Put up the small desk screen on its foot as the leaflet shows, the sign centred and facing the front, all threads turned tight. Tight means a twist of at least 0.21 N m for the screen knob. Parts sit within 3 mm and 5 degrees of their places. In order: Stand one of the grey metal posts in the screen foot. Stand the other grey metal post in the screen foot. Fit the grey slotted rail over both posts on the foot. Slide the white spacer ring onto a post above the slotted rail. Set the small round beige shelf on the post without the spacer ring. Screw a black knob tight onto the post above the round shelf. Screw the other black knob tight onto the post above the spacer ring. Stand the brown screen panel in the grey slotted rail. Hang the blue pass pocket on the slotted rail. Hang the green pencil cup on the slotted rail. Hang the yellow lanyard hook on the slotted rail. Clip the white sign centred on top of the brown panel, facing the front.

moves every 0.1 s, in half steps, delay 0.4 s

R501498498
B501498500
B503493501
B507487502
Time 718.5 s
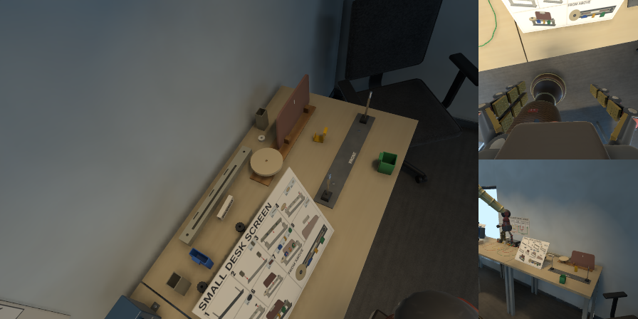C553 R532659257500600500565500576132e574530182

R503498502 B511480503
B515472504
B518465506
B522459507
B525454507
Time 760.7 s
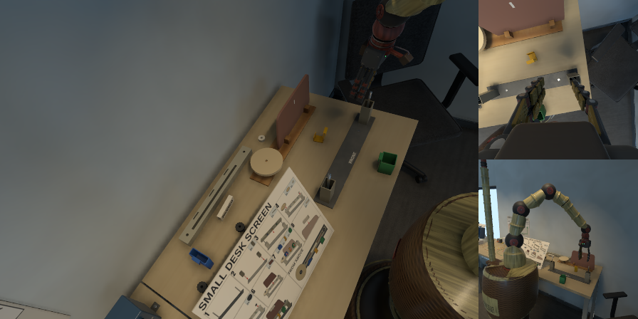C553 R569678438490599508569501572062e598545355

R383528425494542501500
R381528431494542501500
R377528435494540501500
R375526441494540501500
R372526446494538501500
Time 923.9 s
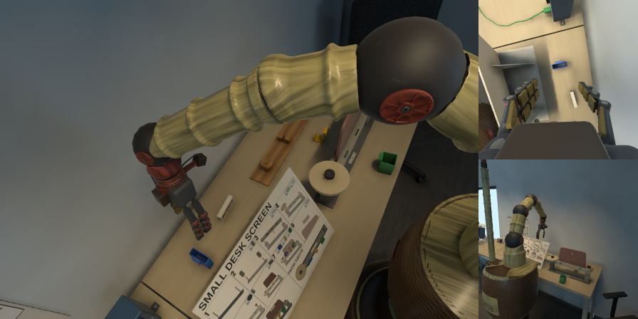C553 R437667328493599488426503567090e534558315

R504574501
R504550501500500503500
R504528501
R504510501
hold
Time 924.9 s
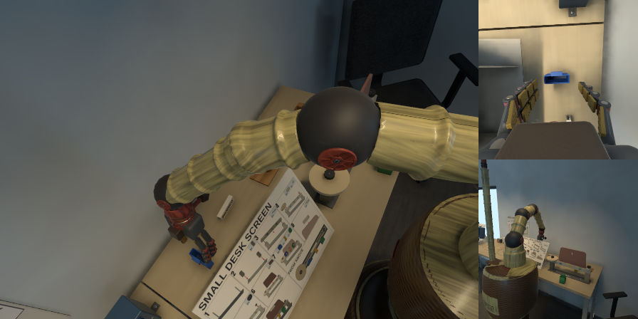C553 R430705323492599487416500554090e522577316

hold
hold
hold
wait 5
R504512498500500500494
R507528495
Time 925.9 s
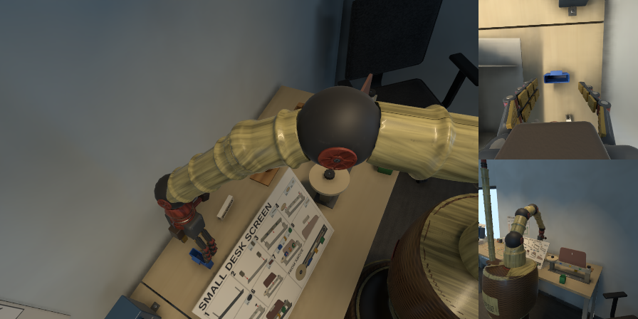C553 R430705323492599487416500554090e522577316

R507542495
R502542497499500502500
R503544500
R504540501
R504532501
R503520500500500500500
R503508500
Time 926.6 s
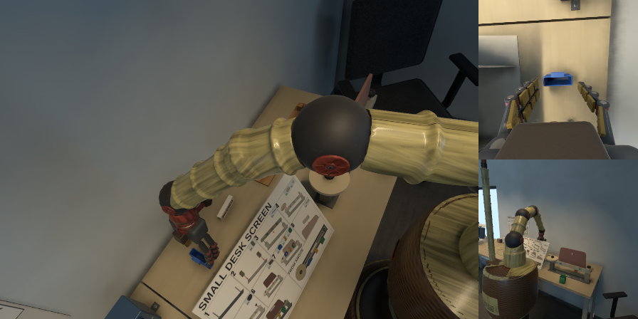C553 R430713322492599487416500554085e520581316

hold
hold
hold
R504498501500500500472
hold
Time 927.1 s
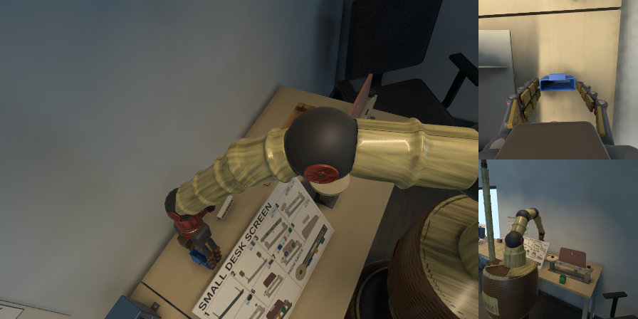C553 R430721323492599487416501554084e517586317

hold
hold
hold
hold
hold
hold
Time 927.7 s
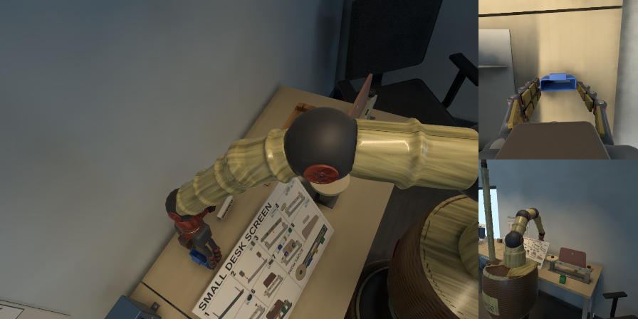C553 R431721323492599487416501554079e517586317

hold
hold
R502472501
R502444501
R500406500
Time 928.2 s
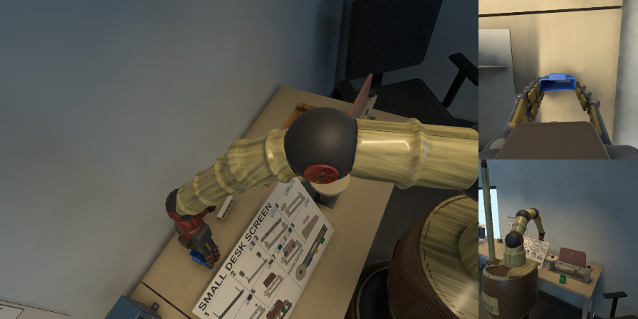C553 R431721323492599487416501554067e517586317

R504386498
R500368500
R502362501
R502358501
R503358500
R507358501
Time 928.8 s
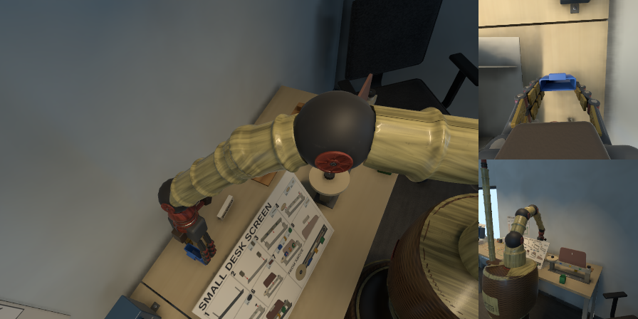C553 R430706322491599487416500554067e522577316

R513360503498502499500
R537368509498510499500
R566382514498518499500
R598410522498526499500
R620438526500530497500
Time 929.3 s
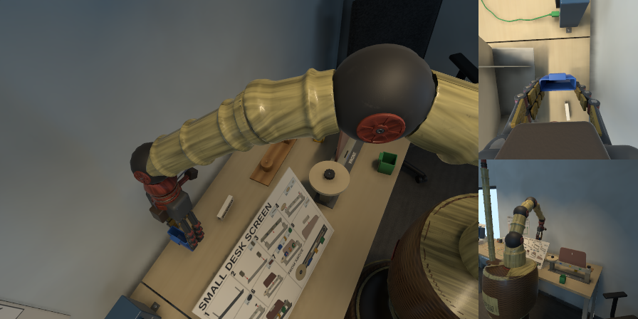C553 R431672322492599487416500554067e532561314

R633468529498534496500
R636486529498536496500
R637496530498536496500
R638498529498536496500
R639496531498536496500
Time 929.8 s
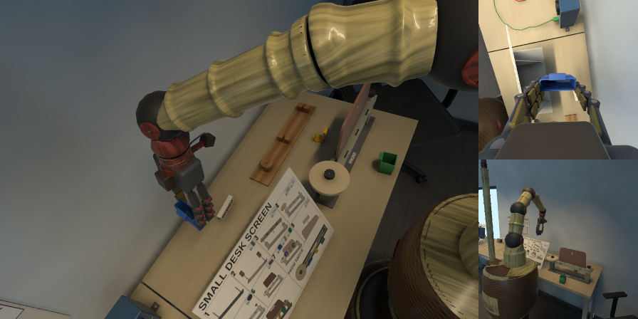C553 R448647326489599487426500567067e553543312

R637496533497536498500
R637496537497538498500
R634498543497540498500
R631496551497542498500
R629496557495542496500
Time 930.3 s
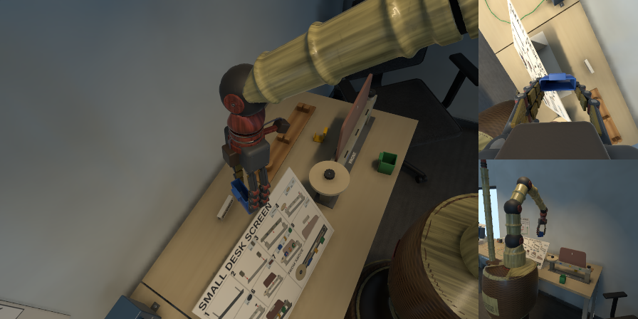C553 R482646334487599489450503587067e580531309

R627498563495544496500
R622498569495546496500
R618498576495546496500
R617498581495548496500
R615500584497548498500
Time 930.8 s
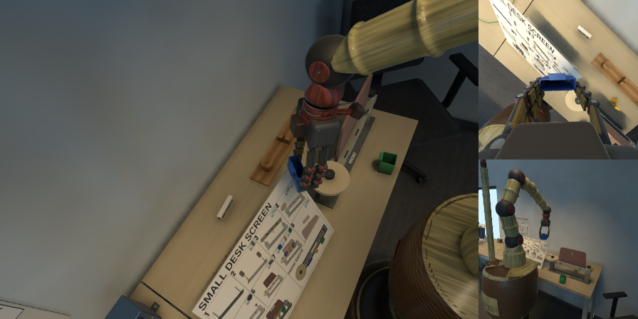C553 R514645345483598491482506598067e603527302

R612508584497548498500
R604530581495546496500
R595558573494542498500
R573590556497532498500
R550614537498522499500
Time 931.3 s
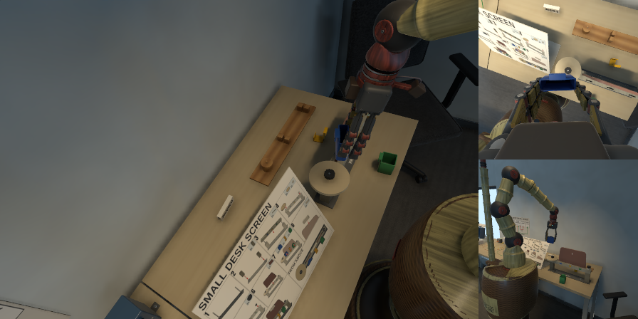C553 R543645364479598493522512597067e612527296

R527630517
R512632507
R504626501
R502614497
R502592497
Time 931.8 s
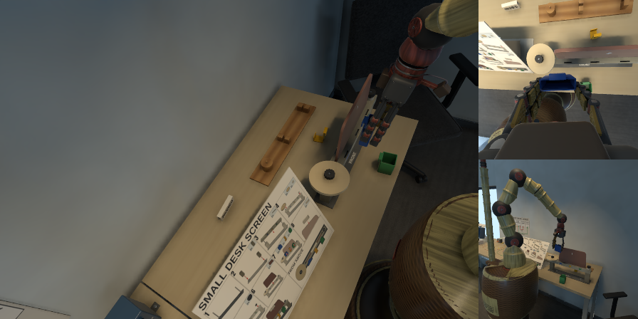C553 R563662381478597494551517585067e607529309

R502572497
R502548497
R502530497
hold
R501502498
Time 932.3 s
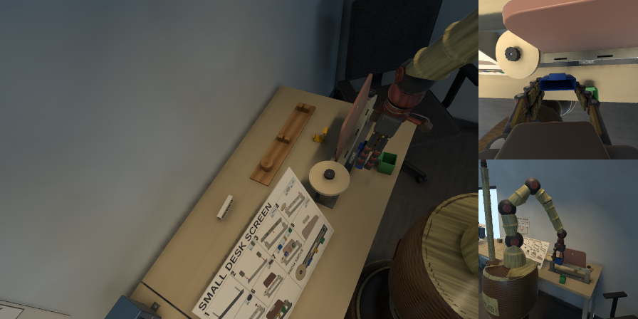C553 R564692382478597494552517584067e600539329

hold
hold
hold
hold
R498498496
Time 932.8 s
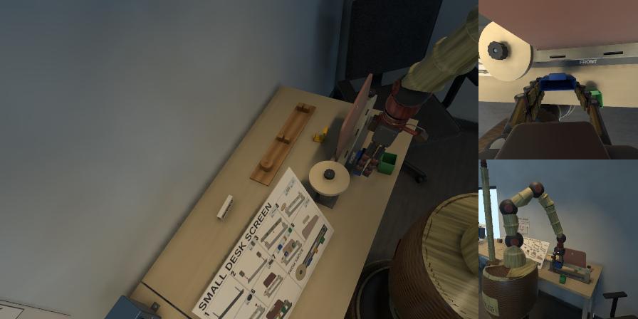C553 R565700382478597495552516584067e598543334

hold
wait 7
R489496504
R478496511
R470496515
R473496514500502500500
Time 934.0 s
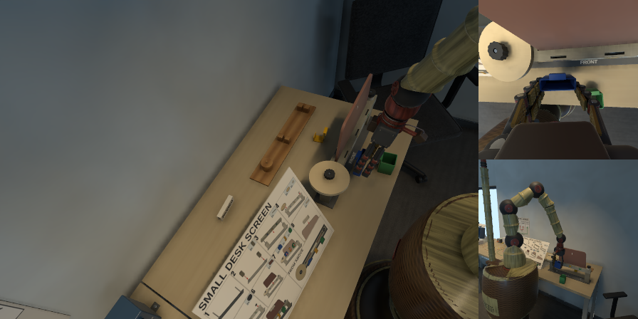C553 R564700381478597495552516584067e598543334

R478496511
R484496508
R492496504
hold
hold
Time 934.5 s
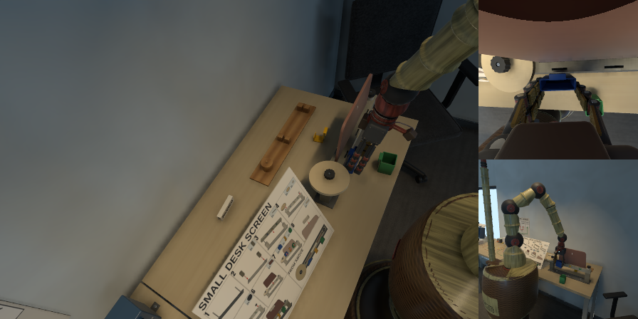C553 R559700384479598495552516584067e595544337

R500498500
R500502500
R500506500
R498508499
R500506500
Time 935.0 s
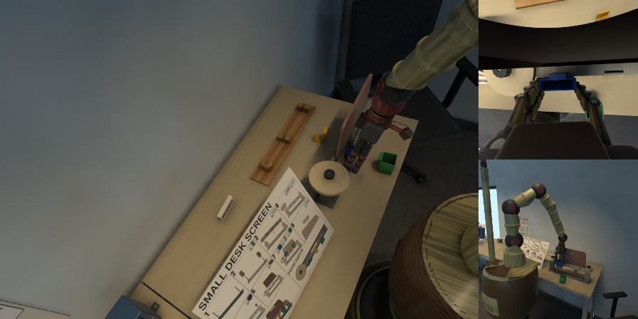C553 R557700385478598495553516583067e594544338

R502504504
R503504505505500497500
R502506504513500493500
R500508500519500489500
R500508500520502488500
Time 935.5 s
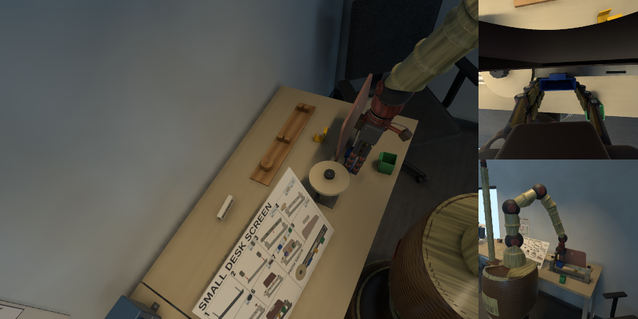C553 R557702385478597495552516584067e594545339

R498506499515502491500
R498506499508500496500
R498504499
hold
hold
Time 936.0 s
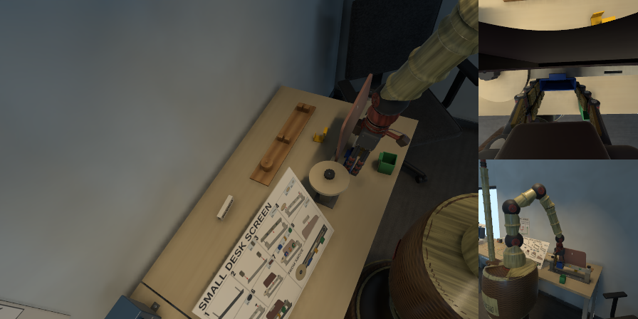C553 R558704386486599506553503584067e591544337

R500496497
hold
hold
hold
R500498497500500500510
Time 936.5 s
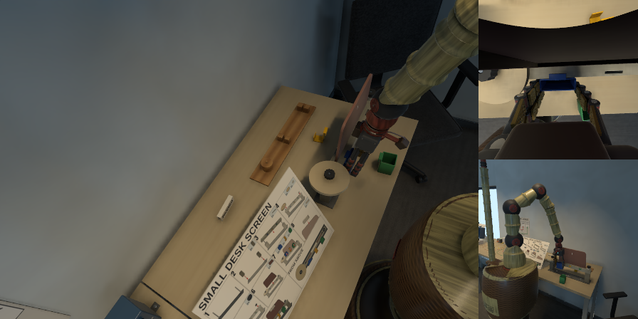C553 R558705386486599508553501585067e590544338

R500498497500500500507
hold
R498498499
R501498498
hold
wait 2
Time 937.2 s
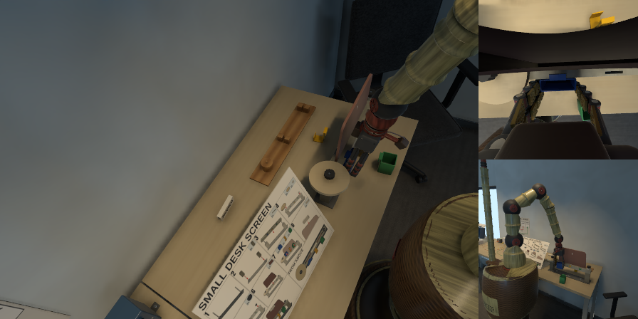C553 R557705386487599508553501585069e590544338

hold
hold
R517488488
R534476476
R556470462
R566474456
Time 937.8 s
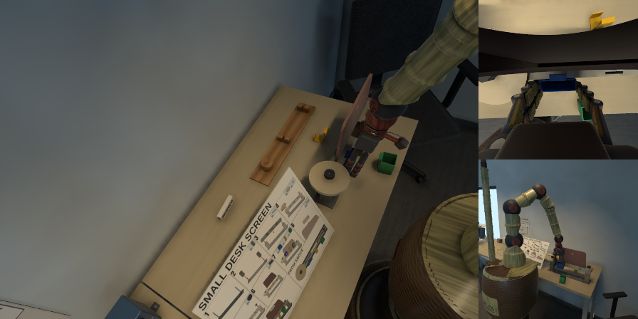C553 R557705386487599508553501585074e590544338

R569484455
R560494461
R546500468
R532500479
R520498488
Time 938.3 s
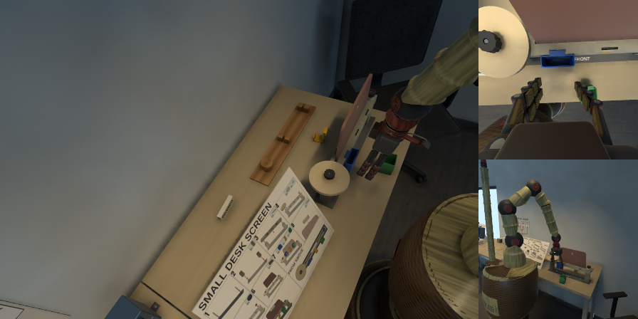C553 R569700379486599508553501585074e597540329

hold
hold
hold
B500503500
B498512500
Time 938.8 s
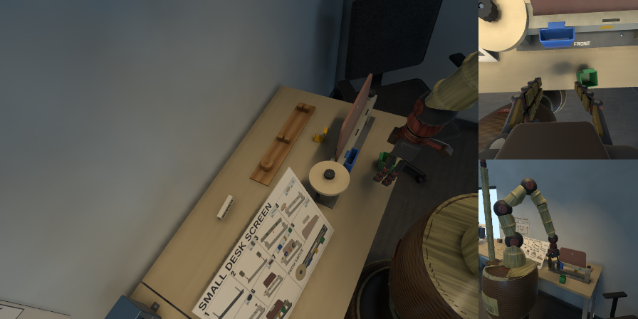C553 R577700374486599508553501585074e603539323

B497525500
B495538500
B494548500
B493555500
B493557500
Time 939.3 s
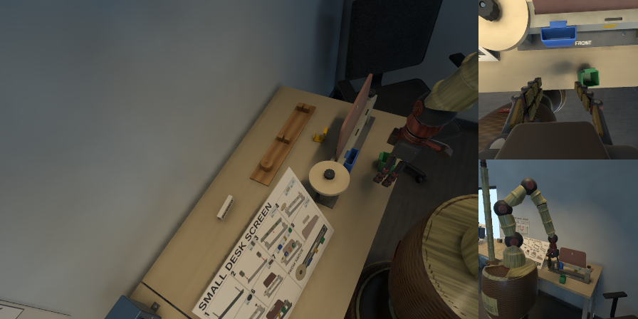C553 R577700372486599507553501585074e602539321

B493554500
B494547500
B495537500
B497525500
R505500504500500500500
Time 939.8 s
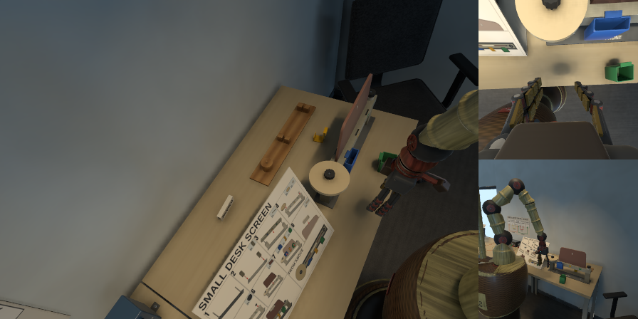C553 R565700348487599508553500585074e592539299

hold
hold
hold
hold
hold
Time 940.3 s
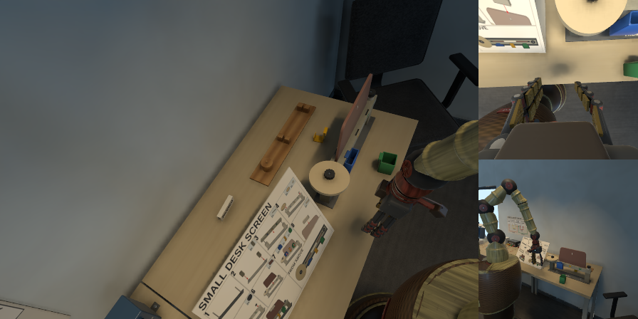C553 R559700335487599508553500585074e585539285

R500496497
hold
hold
hold
R513498518
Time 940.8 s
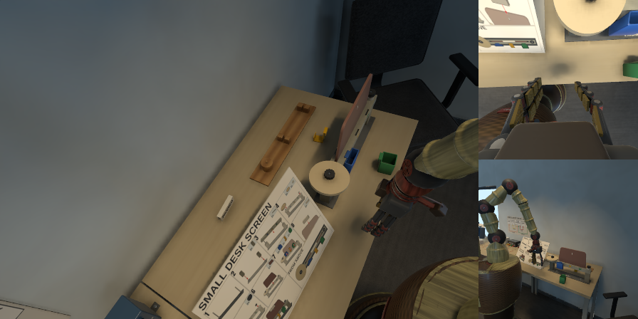C553 R560700336487599508553500585074e585539285

R525500543500498500500
R539504572498496499500
R549506593500494497500
R559508609500494497500
R564508615501494498500
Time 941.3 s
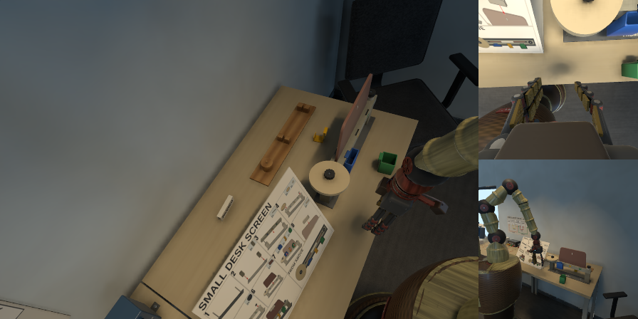C553 R561700338487599508553500585074e585539286

R567506618500494497500
R564506615501494496500
R559506609
R552506595502496497500
R543502578
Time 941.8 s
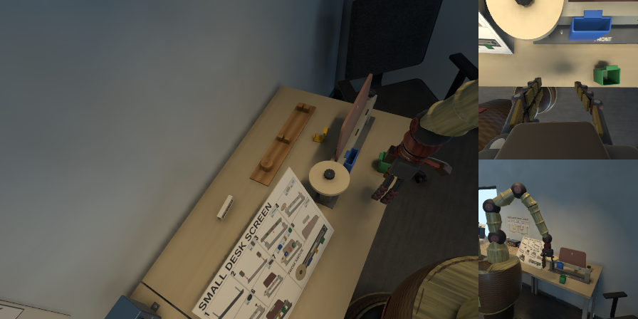C553 R572702360487599506549501587074e589545301

R534500560502496497500
R523500542
R514500524501498498500
hold
R502496501
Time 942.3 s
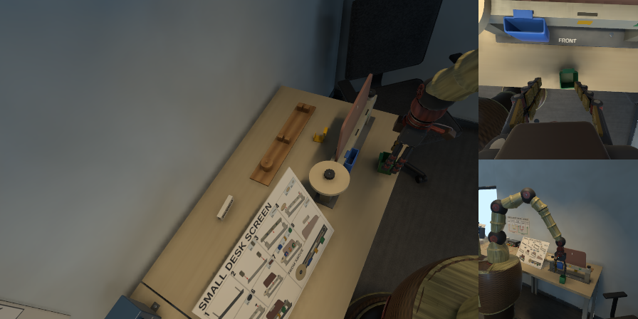C553 R587704388488599505545501589074e594553319

hold
R501496498
R501496498
hold
hold
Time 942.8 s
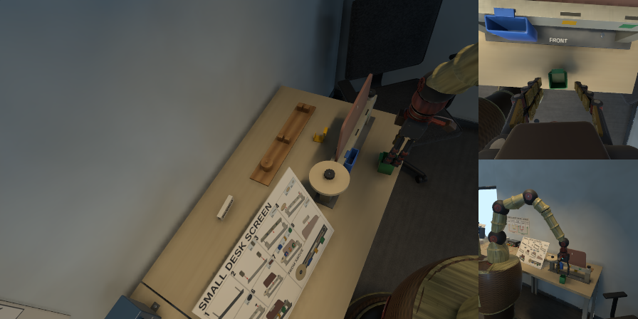C553 R590705393489599505544500590074e596555323

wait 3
R500496497
hold
hold
R498516496500500500492
R495538496
R495556496500498500500
R498556499
R500548497
R501534496
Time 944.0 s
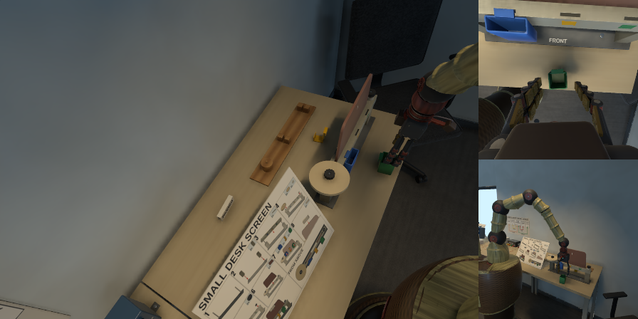C553 R589705393489599505544500590074e596556323

R500514497
R501504496
R501496498
hold
hold
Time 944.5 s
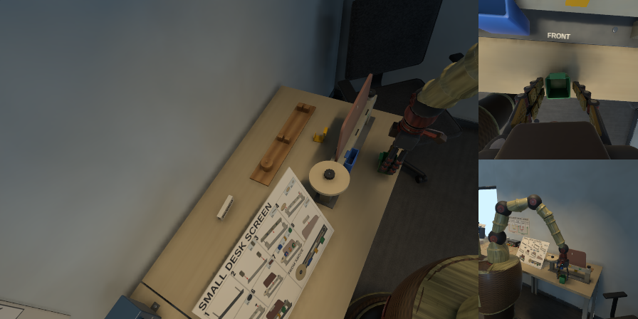C553 R589719393489599505543500590066e595564330

R500496497500500500472
hold
hold
hold
hold
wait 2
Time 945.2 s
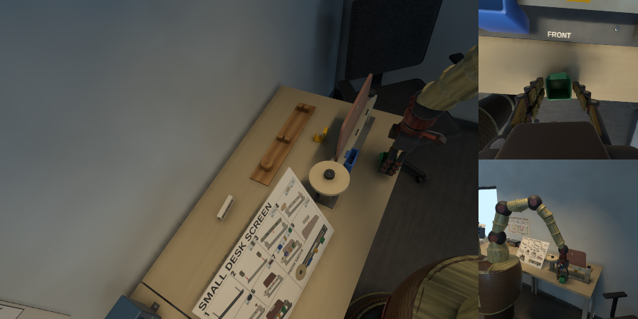C553 R589720393489599505543500590066e595564330

hold
hold
hold
hold
hold
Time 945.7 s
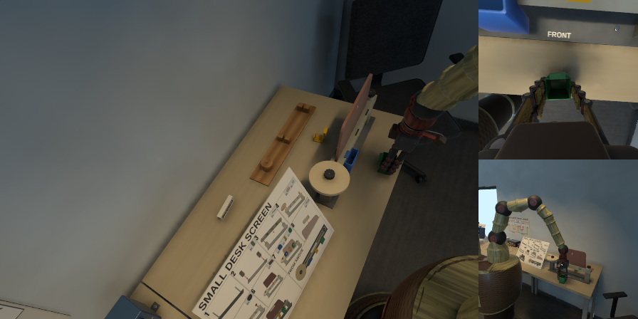C553 R589720393489599505543500590049e595564330

R501478498
R502456501
R502430517499502502500
R504424537495504503500
R507432572491508505500
R509454594488510508500
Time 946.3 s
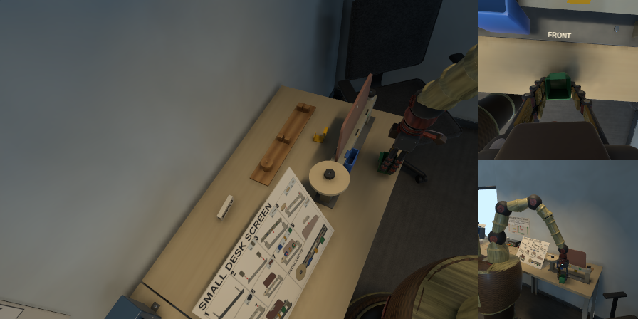C553 R589719393489599505543500590049e595564330

R510468600488510508500
R510474590489508507500
R508476567492508507500
R504480549495506503500
R502484532498504503500
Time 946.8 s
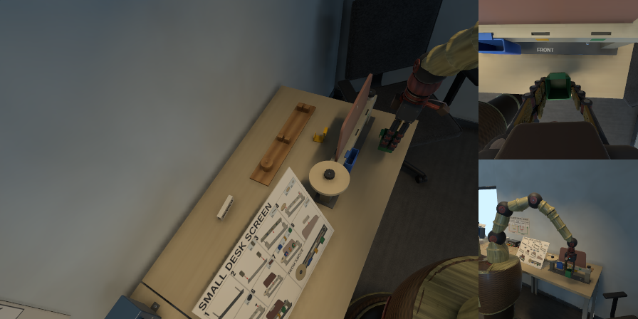C553 R590703405486599500548507588049e597561332

R503488522
hold
hold
hold
R500496497
